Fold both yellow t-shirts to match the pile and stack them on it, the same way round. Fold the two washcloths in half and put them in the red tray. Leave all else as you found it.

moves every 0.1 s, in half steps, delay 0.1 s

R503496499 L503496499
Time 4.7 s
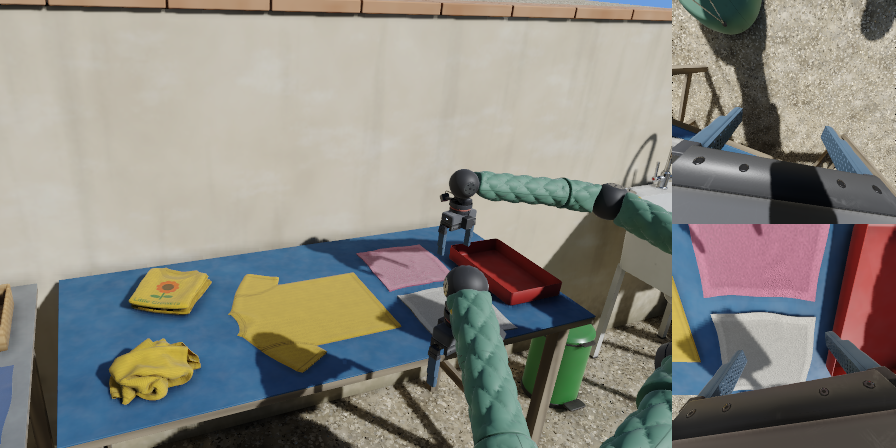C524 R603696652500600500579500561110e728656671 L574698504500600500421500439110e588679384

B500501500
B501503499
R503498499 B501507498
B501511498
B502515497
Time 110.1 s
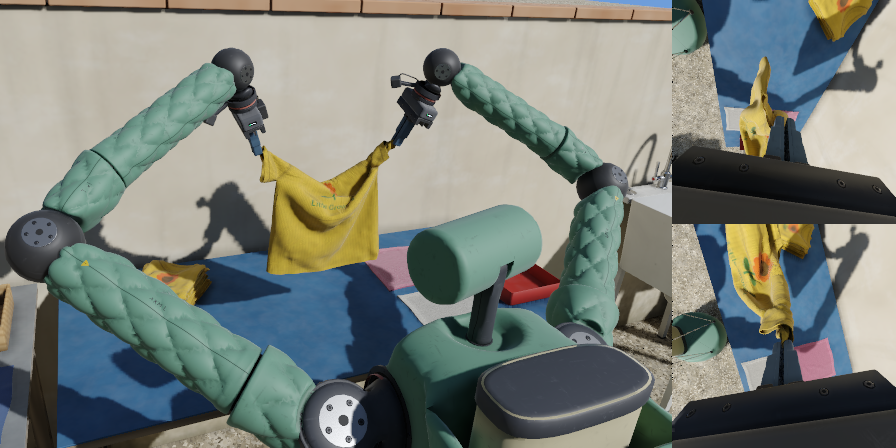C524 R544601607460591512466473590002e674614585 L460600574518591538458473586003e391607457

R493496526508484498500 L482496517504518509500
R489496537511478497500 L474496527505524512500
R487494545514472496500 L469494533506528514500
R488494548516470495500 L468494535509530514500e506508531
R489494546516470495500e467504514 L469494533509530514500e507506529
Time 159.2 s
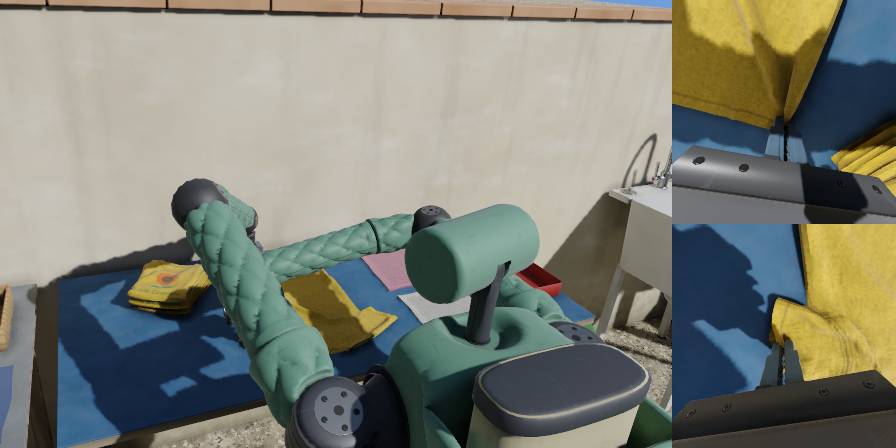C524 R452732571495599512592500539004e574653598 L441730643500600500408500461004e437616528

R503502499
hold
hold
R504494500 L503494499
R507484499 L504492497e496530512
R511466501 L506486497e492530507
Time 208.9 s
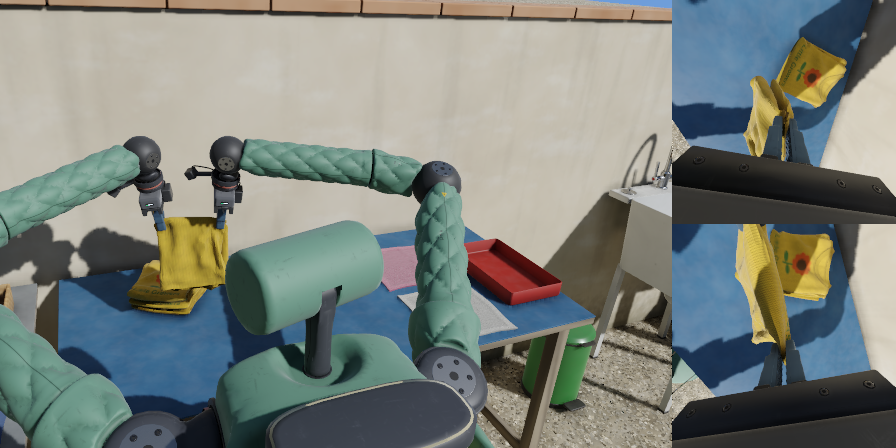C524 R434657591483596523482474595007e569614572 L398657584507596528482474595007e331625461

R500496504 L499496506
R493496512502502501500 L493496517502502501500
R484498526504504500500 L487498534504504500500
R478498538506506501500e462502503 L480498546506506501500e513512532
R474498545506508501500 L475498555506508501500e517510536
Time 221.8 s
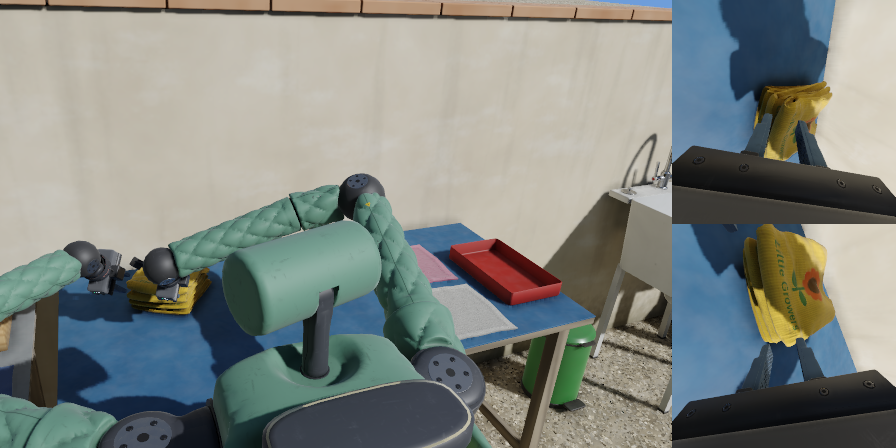C524 R404704588493572569506431572034e526624573 L366704591518572567506431572034e314662436

R509458453468498501500 L494458452467498503500e504462509
R514462457469496499500 L499462452467494503500
R522466464470490497500 L505466453469488504500
R530470469472486494500 L511468454471482503500
R539474478472484492500 L516472454473480504500
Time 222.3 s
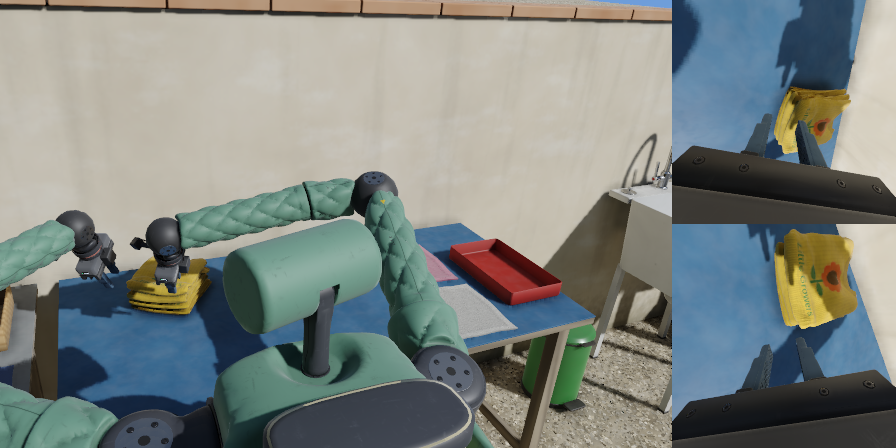C524 R406694576491589546503454589034e534624575 L364694579514589544504455589034e315651436

R544476481472484492500 L516474454471480503500
R554478488474484493500 L516478454471480503500e512472524
R560482494474484493500e553522510 L516478454473480504500
R564484498474484493500e553522510 L519482456475482505500
R563484502476486494500e549524510 L518486458476484503500
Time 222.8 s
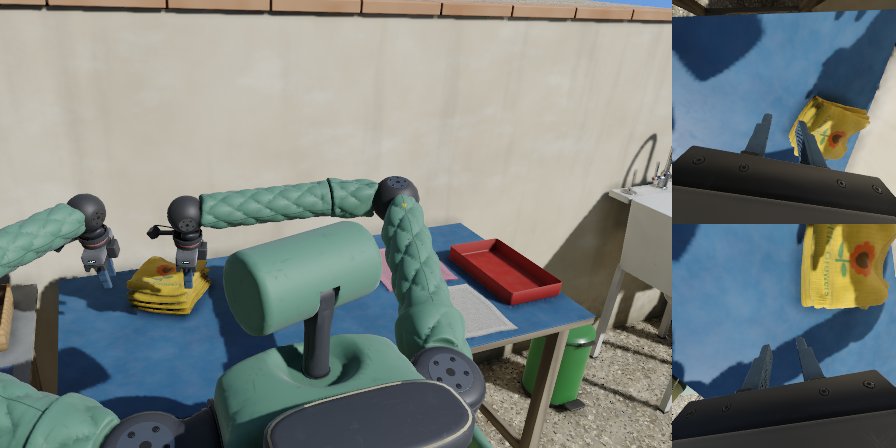C524 R418689572493597522487477597034e548627577 L368688567505597523487478597034e317643438

R550492504482490495500 L515490467480488503500
R532496504490494497500 L509496480487492502500
R515496501494496499500
L502496496498498499500
R503498499500500500500
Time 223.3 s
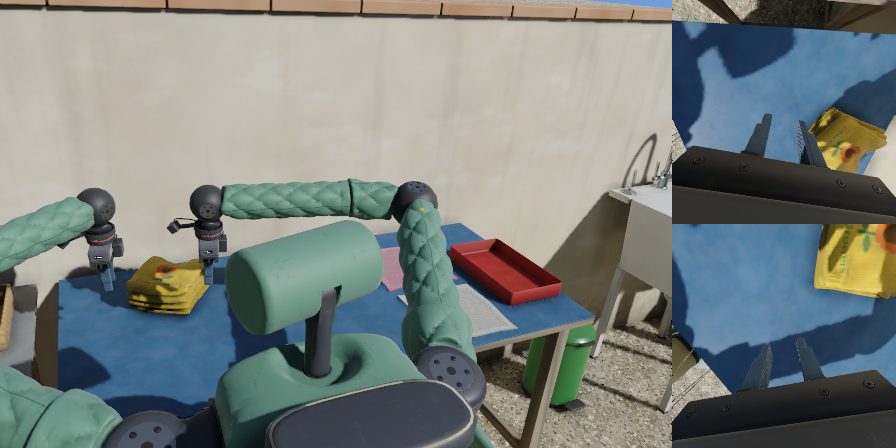C524 R429687573494600507478492597034e558630578 L370687560501600509478491597034e318640440

hold
hold
hold
R503496499 B500499500
B500495500
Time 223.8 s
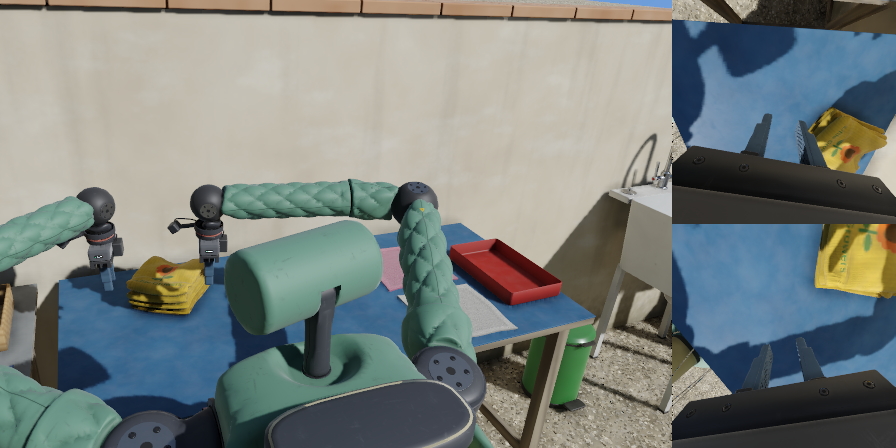C524 R429687573495600507478492597034e558630578 L371686560502600509478492597034e318640440

B500489501
B500481501
L507496499 B500475500
B501469499
B501464500
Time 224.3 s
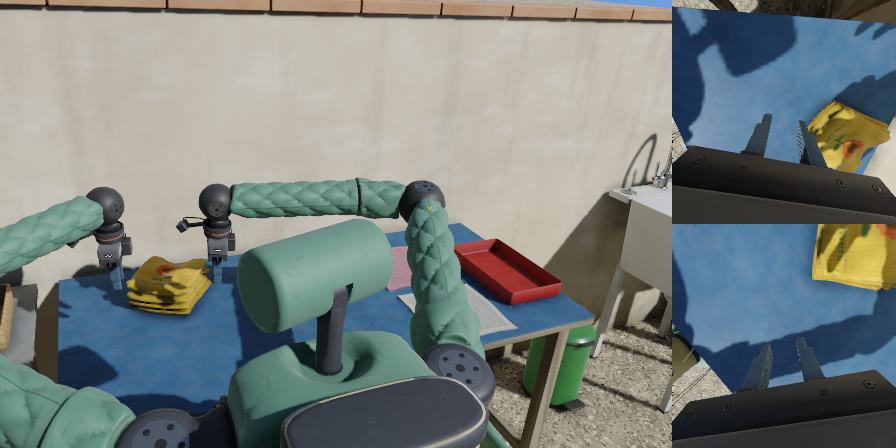C524 R435687576495600507478492597034e565630581 L377687563502600509478492597034e325640443

B501457500
B500452500
B500446499
B500442500
B501438500
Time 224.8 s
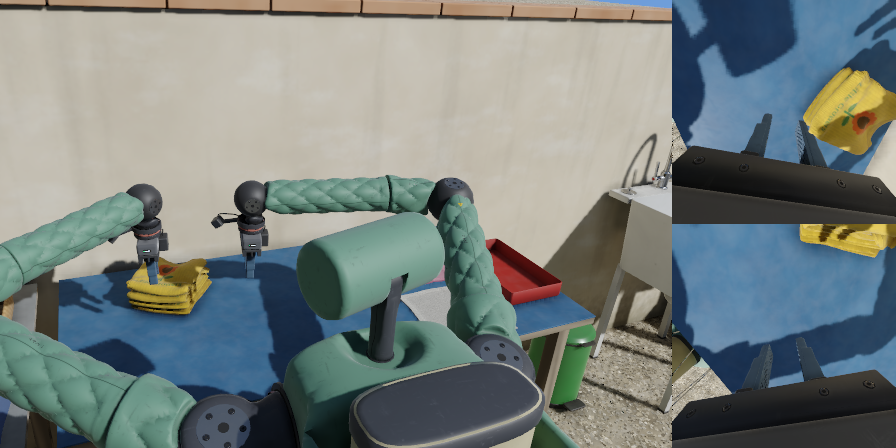C524 R456687585495600507478492597034e586630590 L398687572502600509478492597034e345640452

B501434499
B501431499
B501429500
B501426500
B501425499
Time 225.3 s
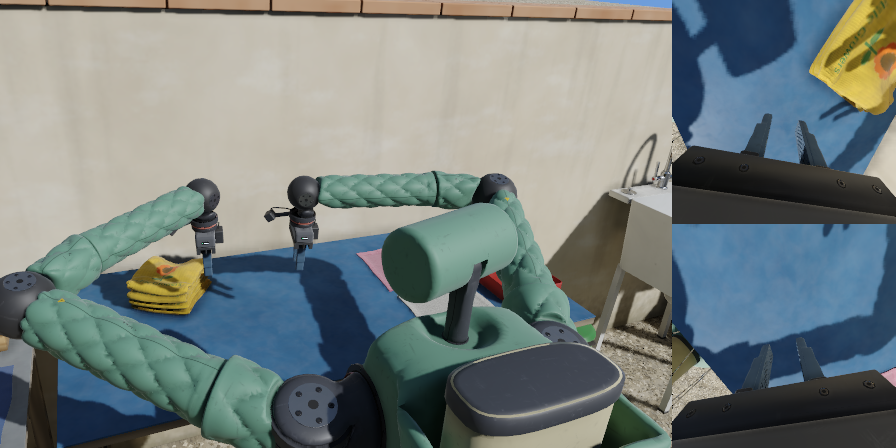C524 R488687599495600507478492597034e618630604 L430687586502600509478492597034e377640466

B501423499
B501425500
B500423500
B500423499
B501424499
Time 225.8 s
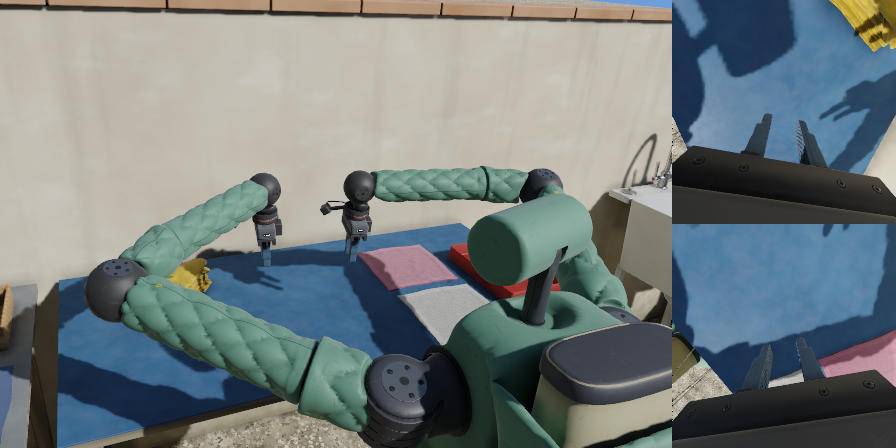C524 R524687614495600507478492597034e654630619 L466687601502600509478492597034e413640481

B501426500
B501429500
B501433499
B501435499
B500440500
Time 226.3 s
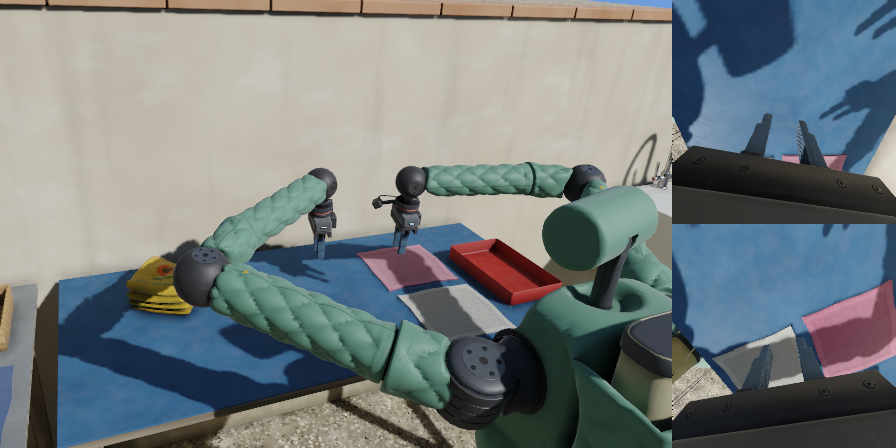C524 R560687630495600507479492597034e689630634 L501687617502600509478492597034e448640496

B500443500
B501448500
B501453500
B500459500
B500463499
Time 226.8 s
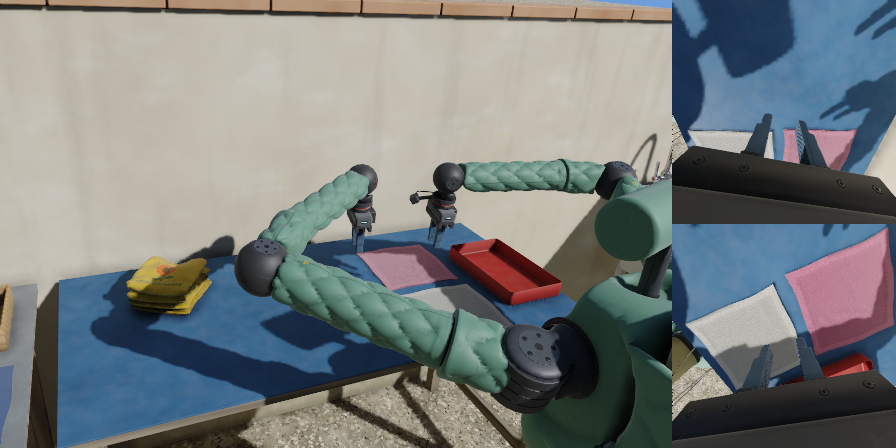C524 R586687641494600507479492597034e715630646 L528686628501600509478492597034e474640508

B501471500
B501476500
B500482500
B500489500
hold
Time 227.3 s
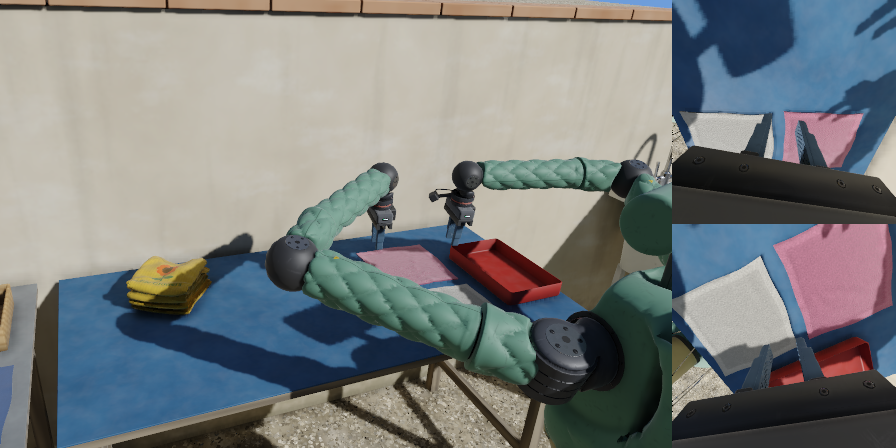C524 R600687647495600507479492597034e729630651 L542687634501600509478492597034e488640514

hold
hold
hold
hold
hold
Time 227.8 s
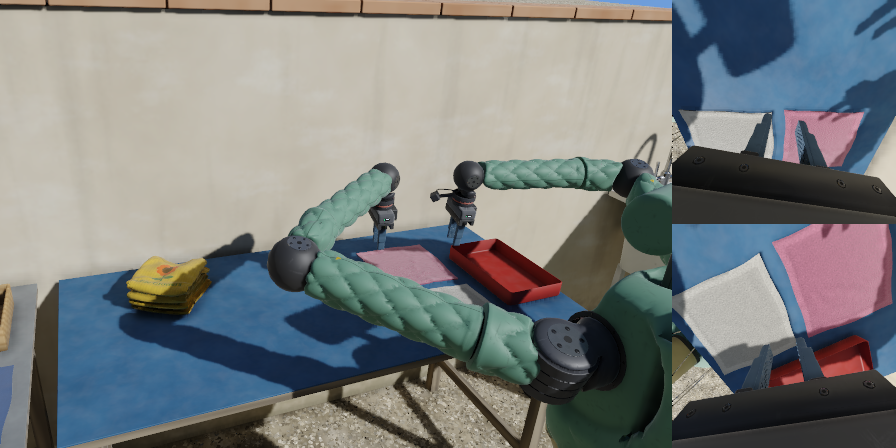C524 R601687647495600507479492597034e730630652 L542687634502600509478492597034e489640514

hold
hold
R503498490500504500508 L507498499500504500508
R509502480497512501500 L517500502500512500500
R514506465496522500500 L530504507499522502500
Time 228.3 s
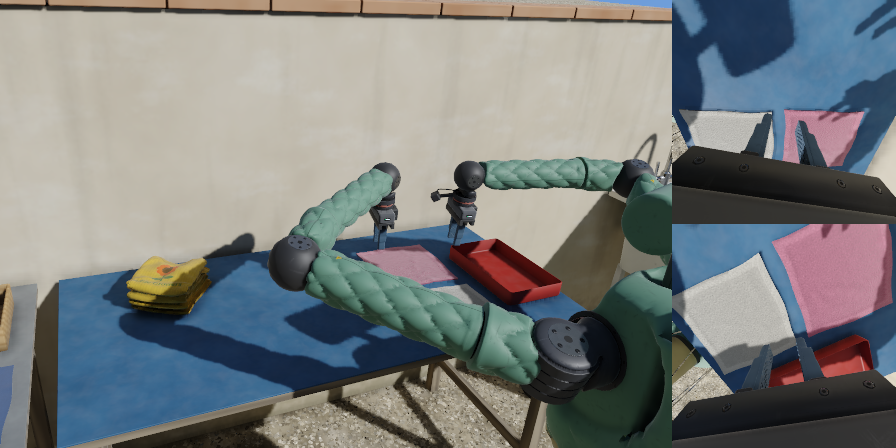C524 R601687647495600507480492598037e730630652 L543687634502600509479492597034e489640514

R518508453495528502500 L542508511497528501500
R518512446495532502500 L548512512497532501500
R518514441493536501500e497502501 L549516510497536501500
R518516441493536501500 L549516510498536499500
R516516445493536501500 L549518510498536499500e517508545
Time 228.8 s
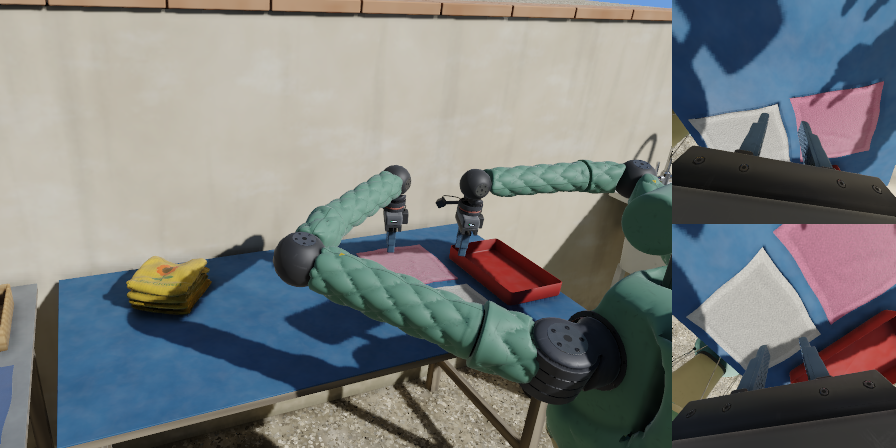C524 R605690635495600504505496600042e732630652 L553690637503600506505494600042e492641522

R518520446493536501500 L549520510497536501500
R518522446493536501500 L551520511497538501500
R517522448493536501500 L548520512498536499500
R514522448493536501500e492510502 L548522512498536499500
R514524448496536500500e493500501 L547524509499536502500
